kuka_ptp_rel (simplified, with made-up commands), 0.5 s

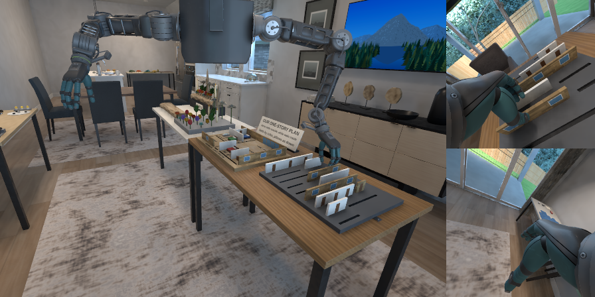R joints 78 110 -97 128 -116 39 -151, 391 -471 1207, 0 0 -100, 100 -1 0, 96, tips 15 -12 123, 21 106 124, 4 106 125, -13 107 122. L joints 1 86 -74 105 -32 -40 141, 260 524 922, 5 2 -100, -90 -44 -6, 34, tips 15 -22 124, 24 -72 125, 7 -71 125, -10 -40 66. Torso joints 618. Base. Camera 1227 17 1366, -93 2 -37, 1 100 2

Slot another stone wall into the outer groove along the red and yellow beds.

R: PTP_REL {A1 0.00, A2 -0.01, A3 -0.02, A4 0.03, A5 -0.05, A6 -0.01, A7 0.06}
L: PTP_REL {A1 -0.04, A2 -0.75, A3 0.02, A4 -1.03, A5 -0.35, A6 0.27, A7 0.19}
L: GRIP(34.9)
